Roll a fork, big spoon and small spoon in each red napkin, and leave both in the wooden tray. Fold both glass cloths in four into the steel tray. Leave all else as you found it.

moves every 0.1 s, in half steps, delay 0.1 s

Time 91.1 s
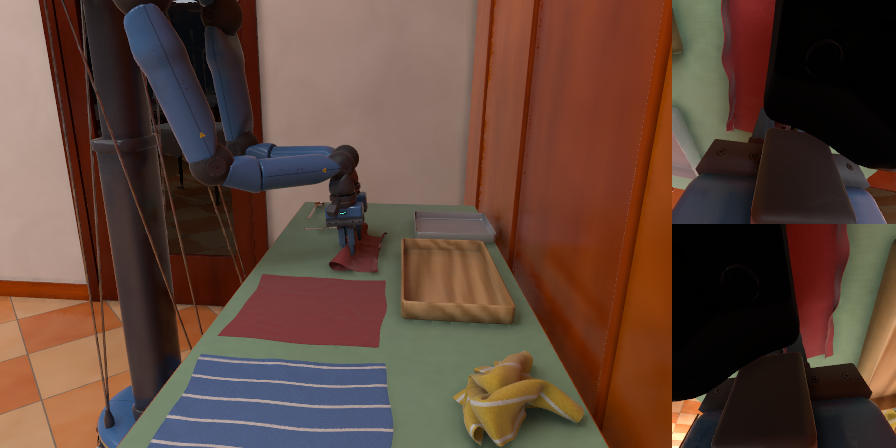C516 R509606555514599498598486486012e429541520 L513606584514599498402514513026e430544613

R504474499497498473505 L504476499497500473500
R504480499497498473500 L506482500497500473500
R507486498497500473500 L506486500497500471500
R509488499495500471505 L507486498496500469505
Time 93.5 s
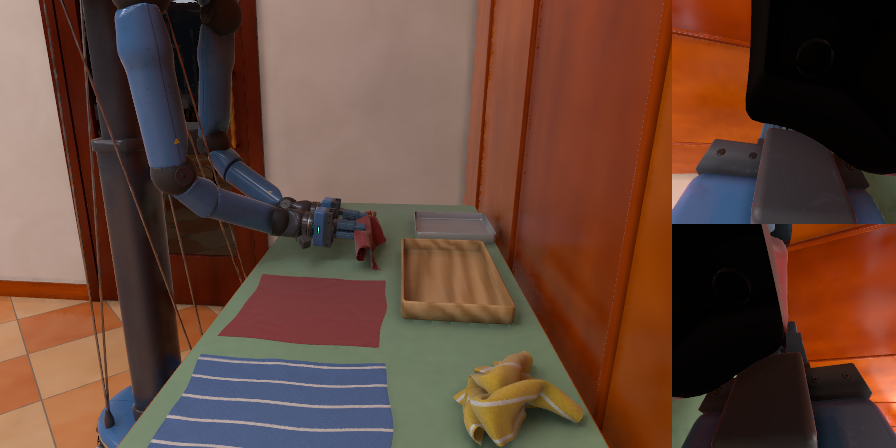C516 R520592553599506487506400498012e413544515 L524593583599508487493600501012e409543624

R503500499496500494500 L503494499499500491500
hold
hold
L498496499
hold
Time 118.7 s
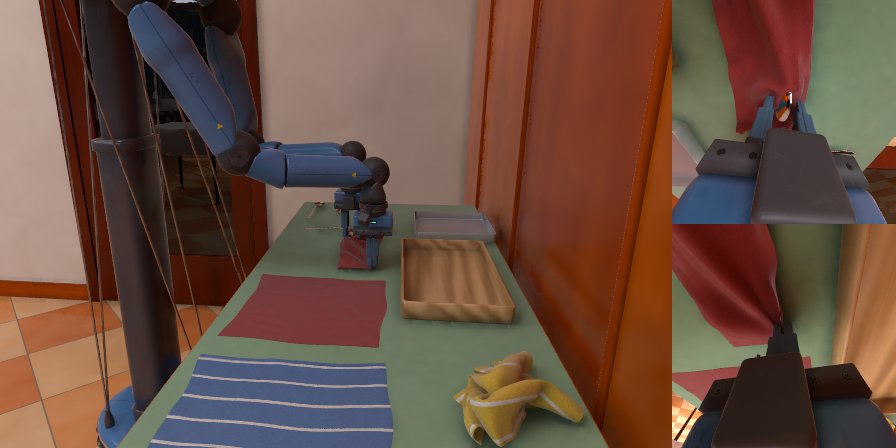C516 R523609538500600500599500487002e447535519 L512605584500600500404500527030e437543611

hold
L499500502500500500494
hold
L498502499500500500497
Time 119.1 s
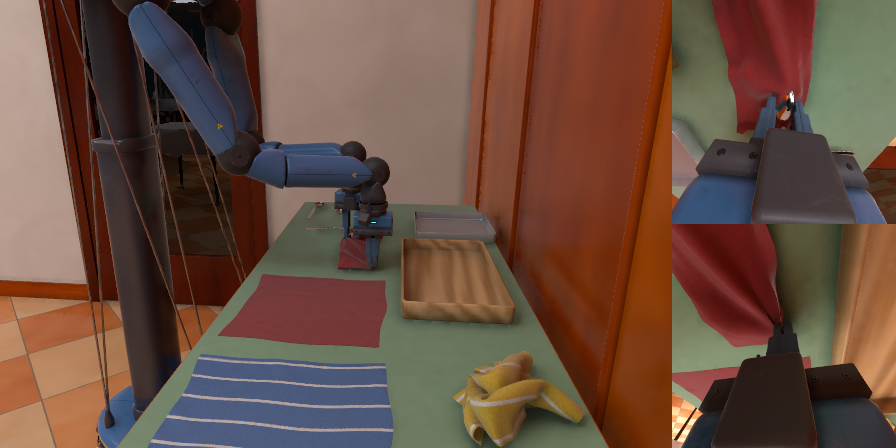C516 R523609538500600500599500487002e447535519 L512605584500600500404500527023e437543611

hold
hold
L497502501499500502494
hold
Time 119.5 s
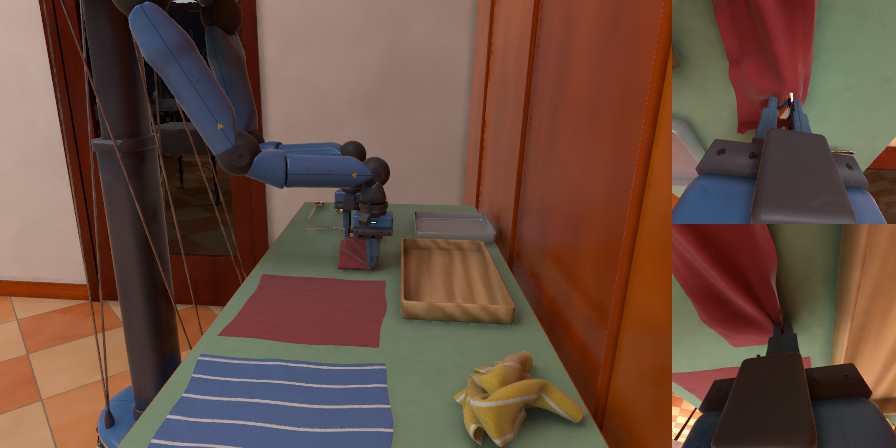C516 R523609538500600500599500487002e447535519 L512605584500600500404500527021e437543611

L497504501500500500494
hold
hold
L495508502501500503495
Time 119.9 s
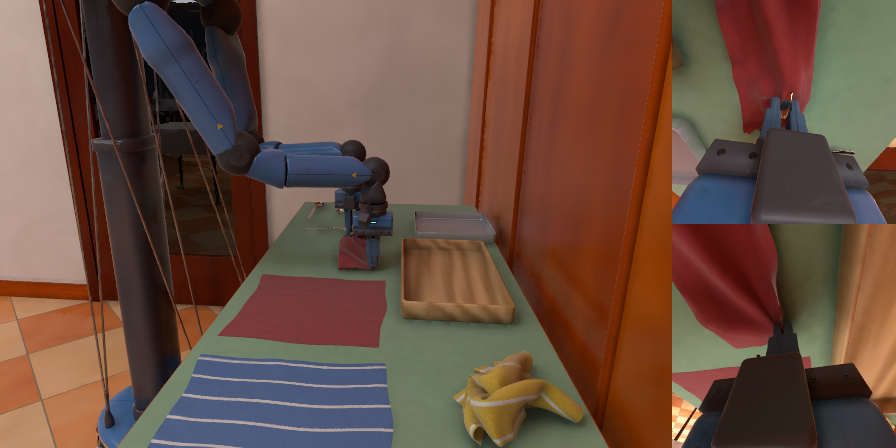C516 R523609538500600500599500487002e447535519 L513604584501600500404501527013e437543611

hold
L500500500500500500497
hold
L500498500500500500497
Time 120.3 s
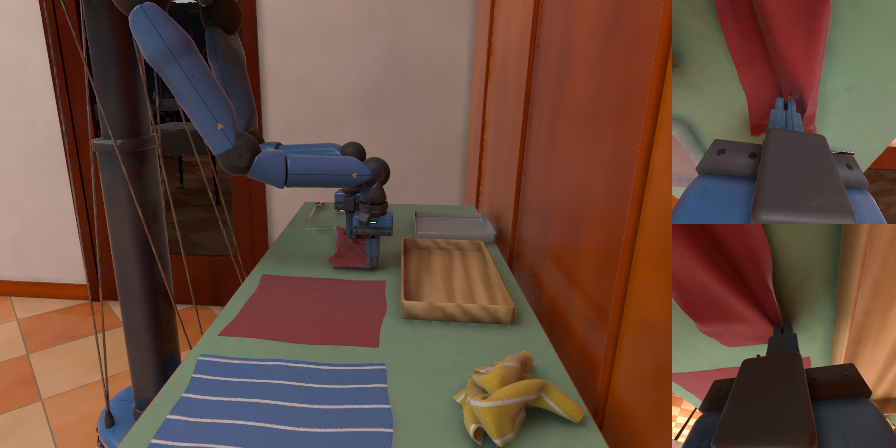C516 R523609538500600500599500487002e447535519 L512606584500600500404500527004e437544611

hold
hold
L500498500498502499504
hold
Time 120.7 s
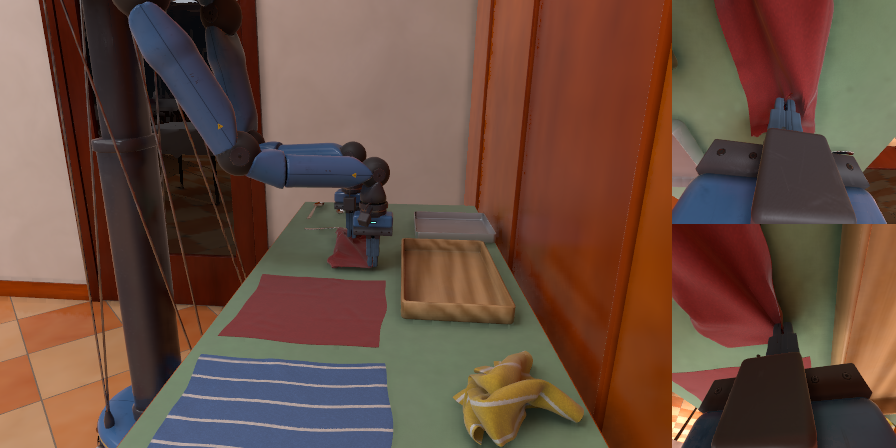C516 R523609538500600500599500487002e447535519 L512605584500600501404500526003e437543611

hold
hold
hold
R498498499 L499494502
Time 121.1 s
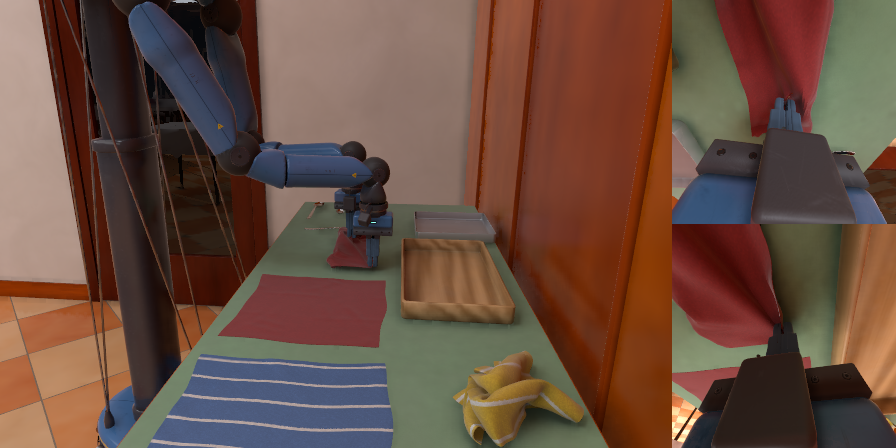C516 R523609538500600500599500487002e447535519 L512605584500600500404500527004e437543611

R496498499 L501486504
R494498500 L500484506
R494498500 L501484509
R492496499 L502486511
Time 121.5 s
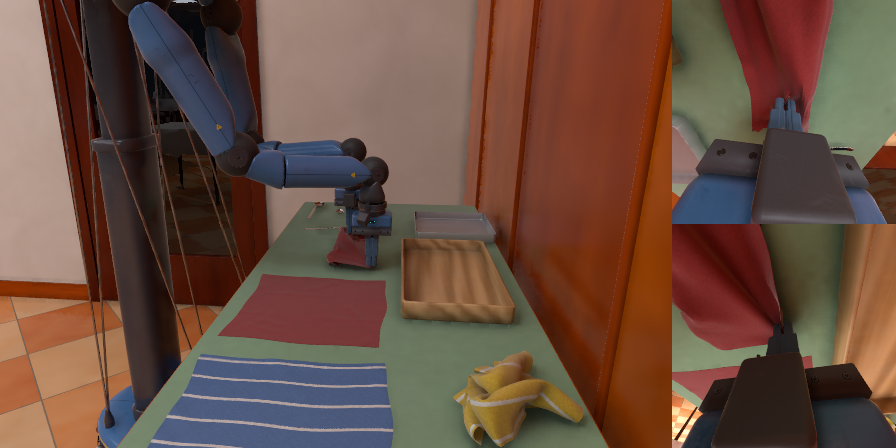C516 R522608538500600500599500487002e446535519 L512602586500600500404500527004e437544611

R492496499 L504488512
R492496499 L505490515
R490498499 L508492520
R490498499 L510492520
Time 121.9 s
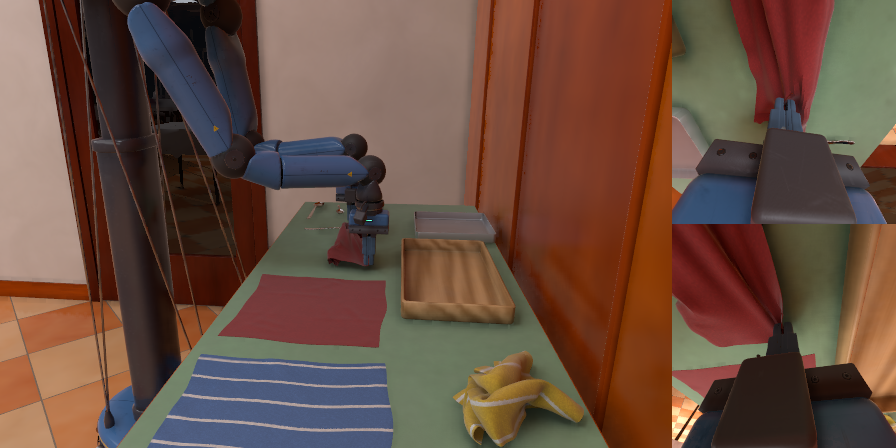C516 R521608538500600500599500487002e444536519 L513600588500600499404500527004e437544611

R492496497 L509492522
R493496495 L509494522
R491498495 L509494522
L508496520
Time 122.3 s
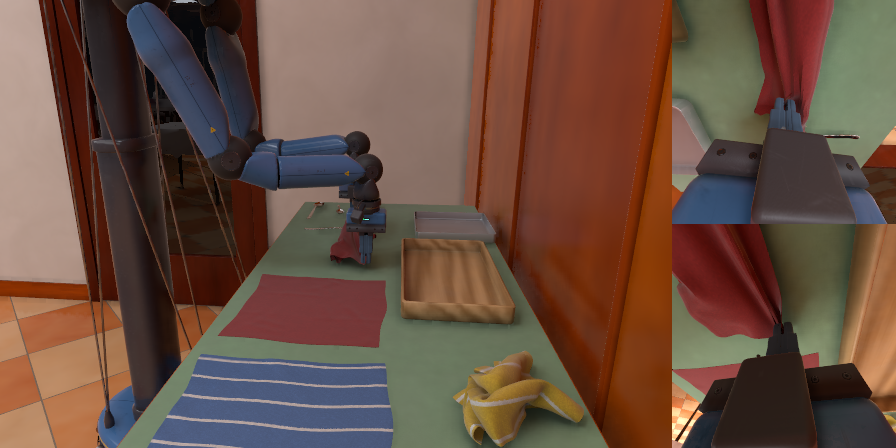C516 R519607539500600502599500487002e442537518 L516599593500600498404500527004e438543612

R494502492 L505496517
L502496513504500499500
hold
hold
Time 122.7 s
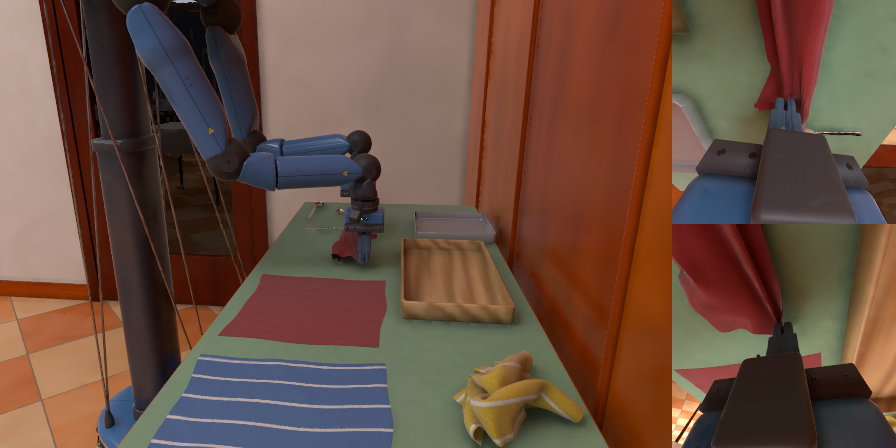C516 R518607539500600502599500487002e441538518 L517599594500600498404500527004e439543612

hold
R499494491 L499502502
R496488494 L496508494
R494484498 L494512487
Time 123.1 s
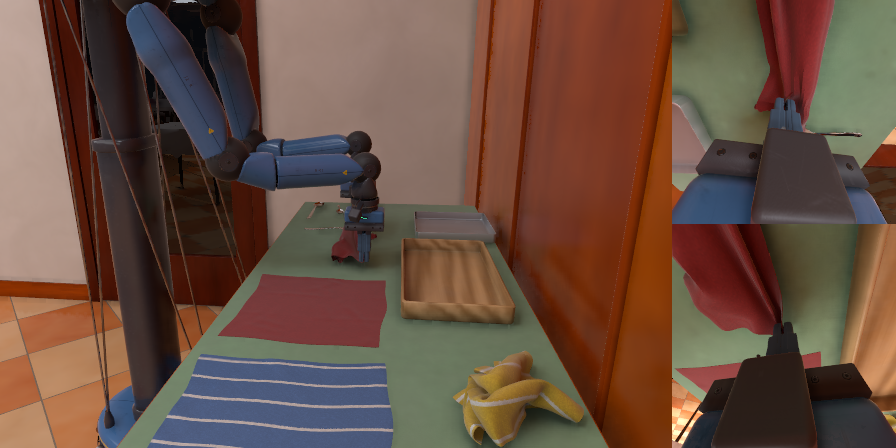C516 R518606539500600502599500487002e441538518 L516600593500600499404500527004e439543612

R493482502 L491512482
R490480503 L491510482
R490482505 L491508482
R488484504 L494504487500496500500
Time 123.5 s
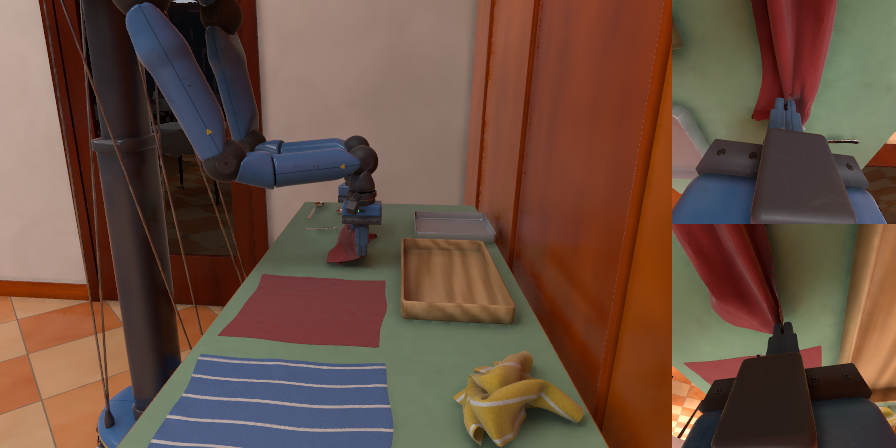C516 R516602540500600500599500487002e440538518 L515602589500600500404500527004e438543611

R489486502 L494500494500492500500
R485486501 L493500495498488499500
R480486502 L493500495499482497500
R480486502 L493498495499478497500
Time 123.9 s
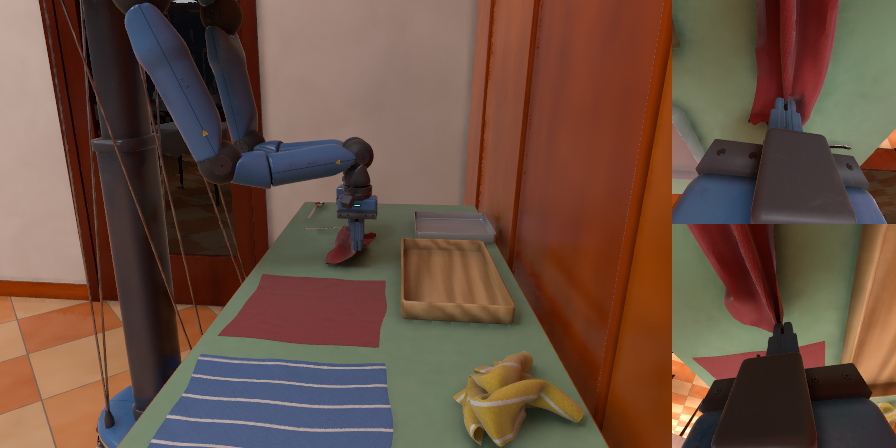C516 R513598540500600500599500487002e437539518 L513603588500600500402500520004e437543611

R480486502 L493498495500474500500
R478488503 L492500497500470500500
R476490502 L494500498498466499500
R477490500 L494498498498464499500
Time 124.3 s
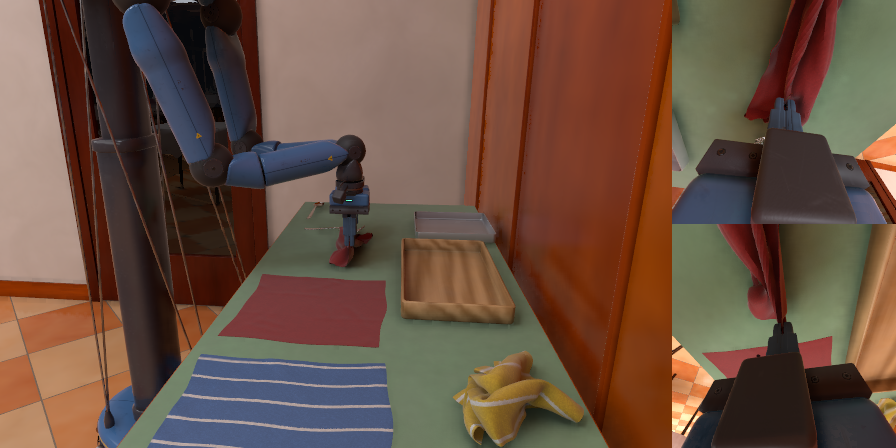C516 R508596541500600500599500487002e433541517 L512603587500600500400500498004e436544612

R475490500 L492498497500464500500
R476492502 L492498497501464498500
R476494502 L494498498501464498500
R477496500 L492500497500466500500
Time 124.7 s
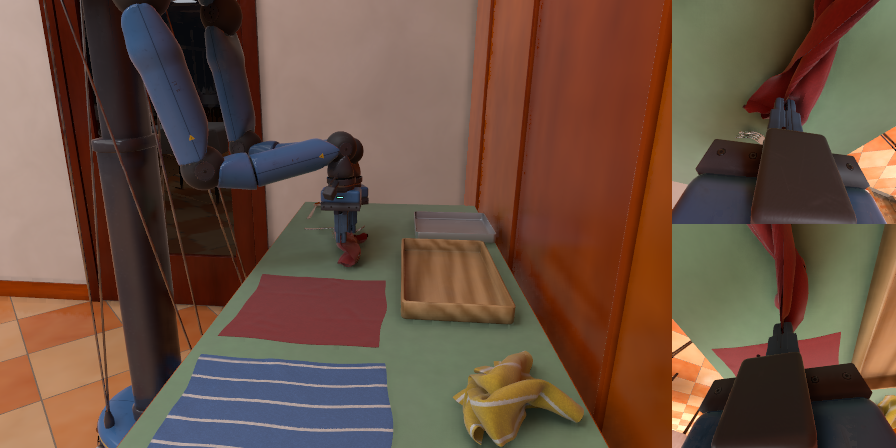C516 R502594541500600500599500487002e427542516 L510603587500600500406500467004e434544612

R477498500 L492500497500468500500
R477500500 L492500497500470500500
R479500499 L492500497501468498500
R477502498 L493498495501466498500
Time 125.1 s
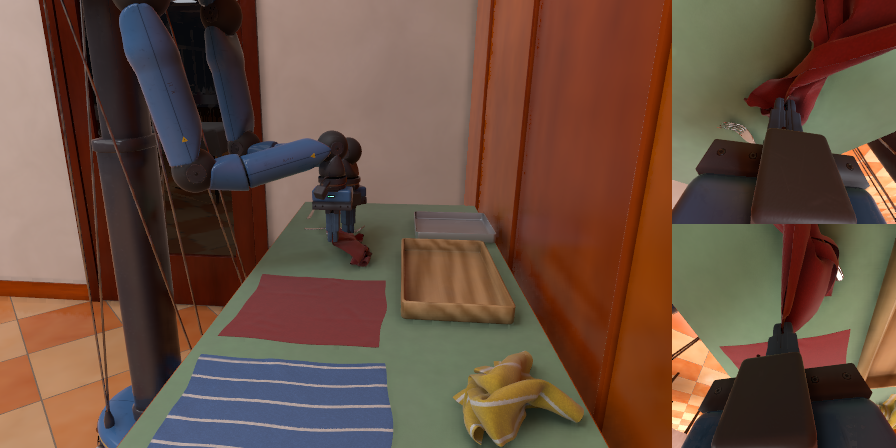C516 R498593541500600500599500487002e423543515 L508603586500600500417500445004e433544612

R475504498 L493498495500466500500
R476506496 L492498497500464500500
R476506496 L491498497501462498500
R476506496 L491500495501462498500
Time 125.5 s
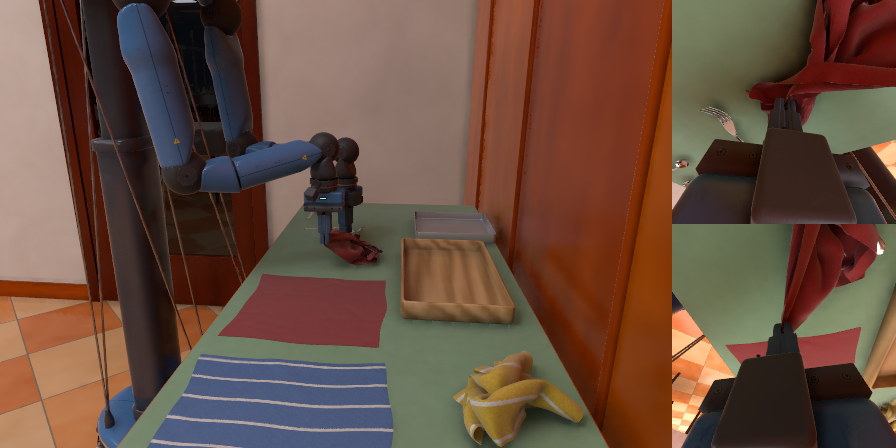C516 R492595540500600500599500487002e418544513 L507603585500600500435500424004e432544613

R476508496 L493500495501464498500
R476508496 L492500497501466498500
R478508497 L492500497500468500500
R480506495 L494498498502472501500
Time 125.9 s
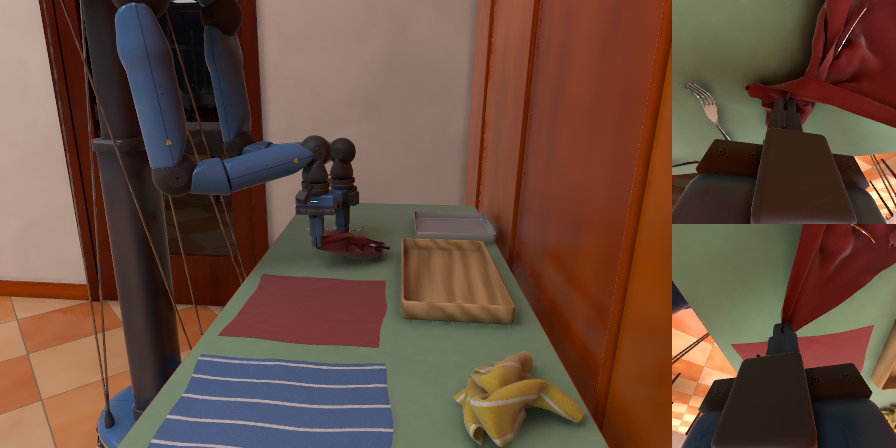C516 R488596540500600500599500487002e414544512 L505603584500600499454499411004e430544613

R481506493 L497498501503474499500
R485506495 L499500502503478499500
R487504495 L499500502503482499500
hold
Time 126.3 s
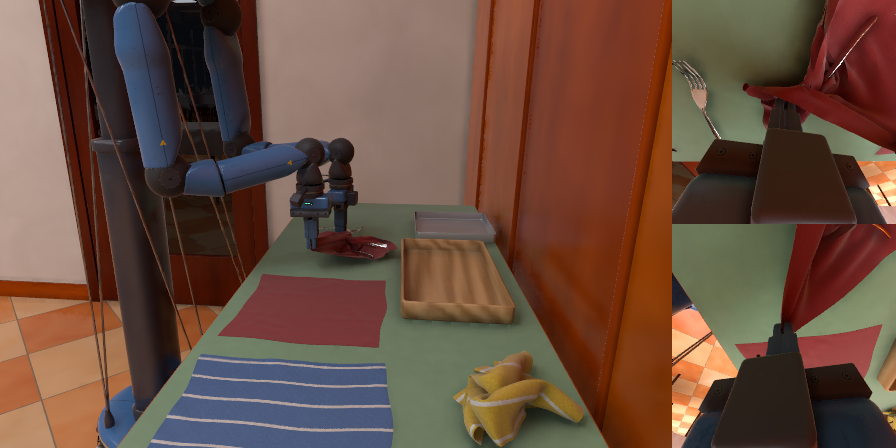C516 R485597540501600501599499487002e410545510 L503603583499600499471499404003e430544613

hold
L503498503
hold
hold
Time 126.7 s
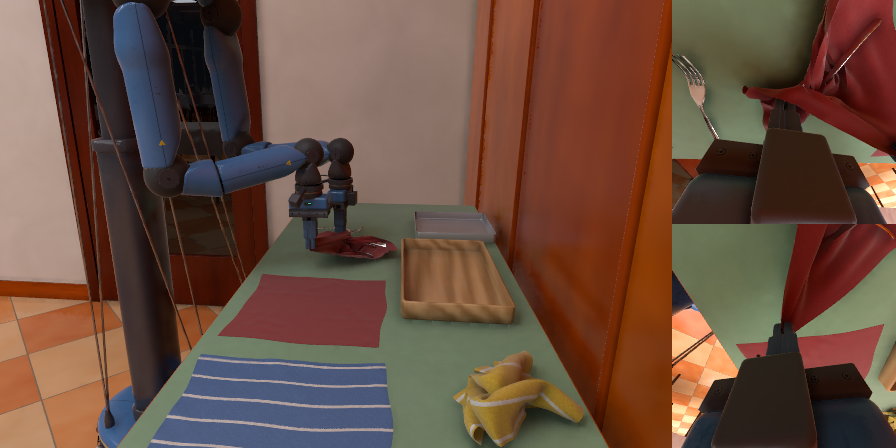C516 R485597540501600501599499487002e410545510 L503603583499600499472499404003e430544613

hold
L503500503501498498500
hold
L502498505
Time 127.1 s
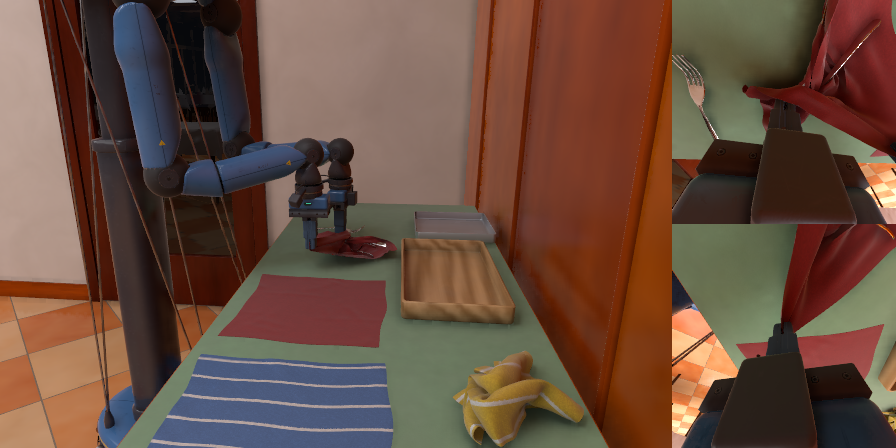C516 R485597540501600501599499487002e410545510 L503603583499600499473499404003e430544613

hold
hold
hold
hold
R496506499 L503502503
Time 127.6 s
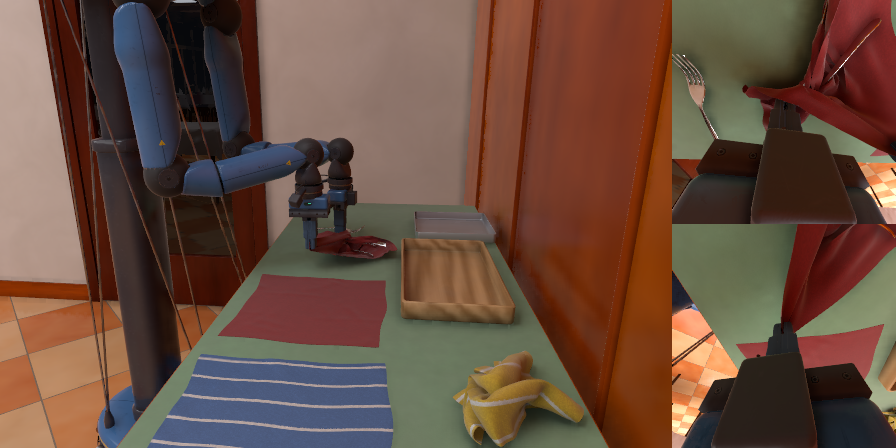C516 R485597540501600501599499487002e410545510 L503603583500600499473499404003e429544613

R496512505 L503504503
R499516510 L503506503
R500518511 L503508503
R500516511 L503506503
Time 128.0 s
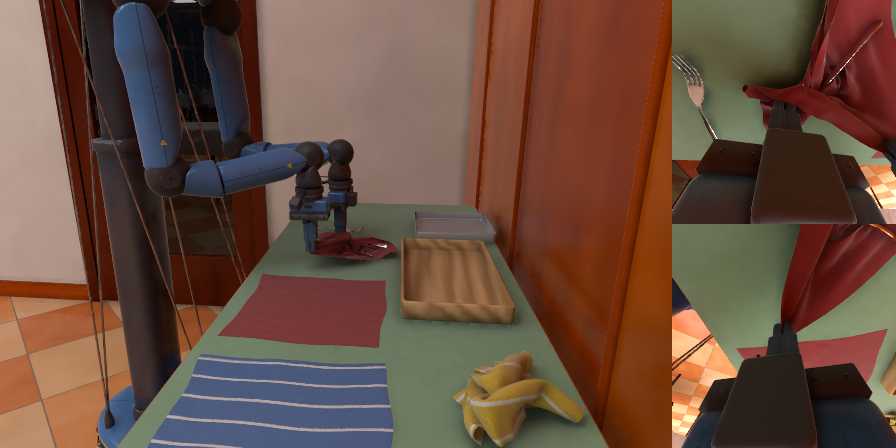C516 R485601542500600500599500487002e411545511 L504604583500600500473499404003e430544613

R499514508 L501504503500500500510
R500510506
R498506506 L500500500501500498523
R496504505
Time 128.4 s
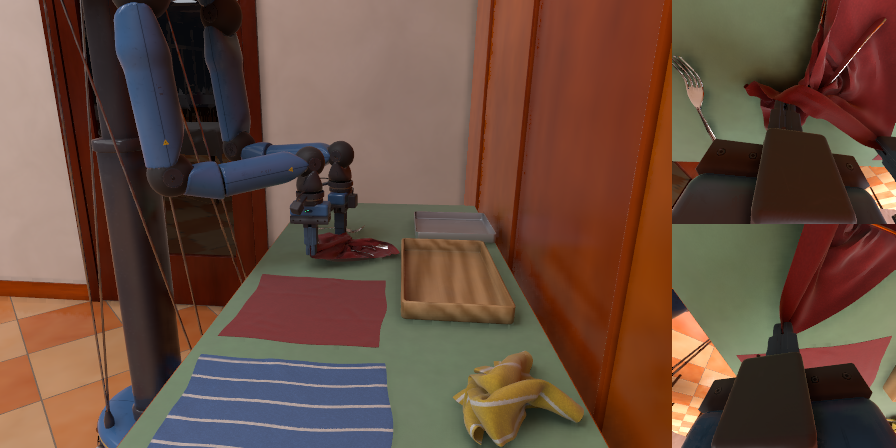C516 R484603544500600500599500487002e412545511 L504605583500600500473500404017e429544613

R494504504 L500500500
R492504504
R492504504 L500496500
R490502503 L500482500
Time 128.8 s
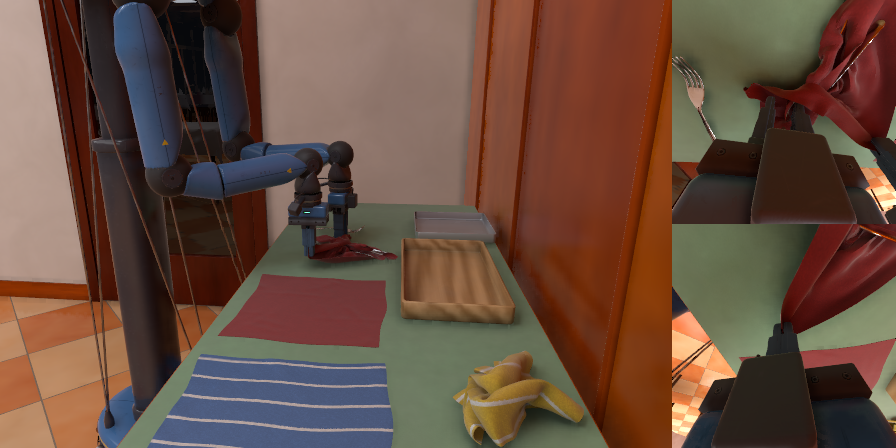C516 R483604545500600500599500487002e411545511 L504605583500600500473500404026e429544613

R489502502 L500468500
R488502504 L498460499
R488502504 L500462500502500501504
R488502504 L508474496
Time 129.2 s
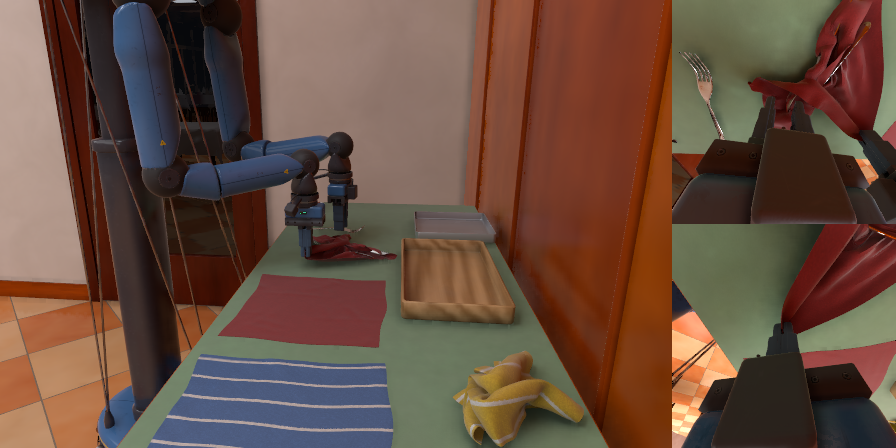C516 R480605545500600500599500487002e409545510 L504597583500600500473500404026e430544613

R489502502 L518486490499502502507
R489502502 L532492481499504502500
R489502502 L542494477500504500504
R489502502 L550494473500504500500
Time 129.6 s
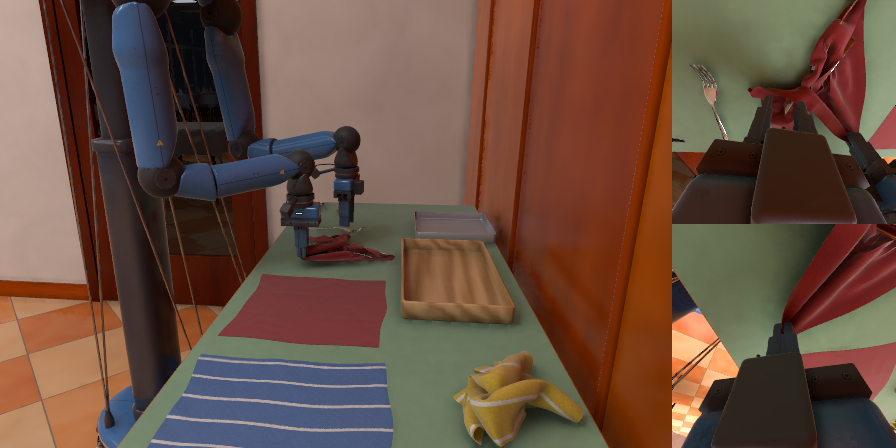C516 R478605546500600500599500487002e407545509 L510594580500600500471500404037e437543610

R489502502 L555494470500504500503
R490502503 L555496470500504500500
R491502501 L550496473500504500504
R493500502 L542496477499504497500
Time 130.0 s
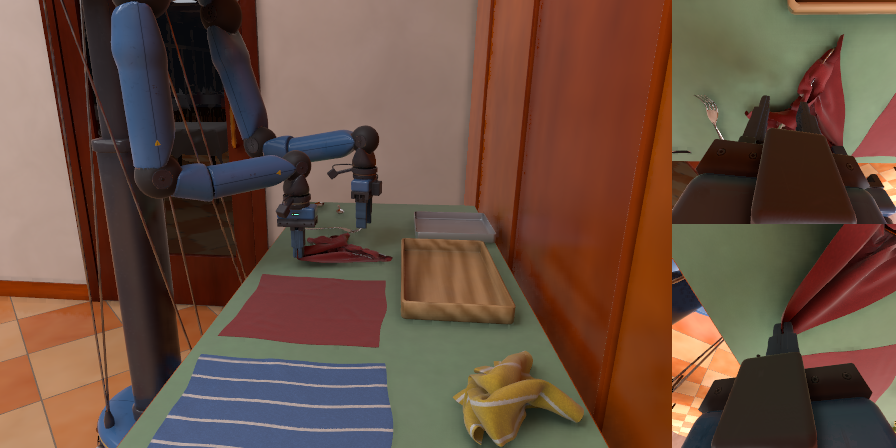C516 R476606546500600500599500487002e406545509 L521594574499600500468500405044e447541606

R495500502 L531496483499504497500
R496500501 L515498493
hold
L500498500
